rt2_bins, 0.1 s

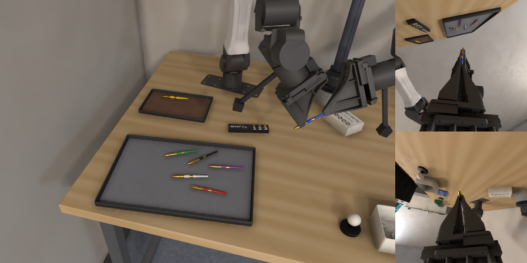R 329 -41 928, -9 62 -78, -82 -49 -30, 5. L 293 10 950, 49 -82 -30, 84 35 41, 3. Camera 958 11 1398, -69 -33 -64, -43 90 0

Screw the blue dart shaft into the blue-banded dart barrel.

0 128 128 128 127 128 128 253 128 128 128 152 97 105 255
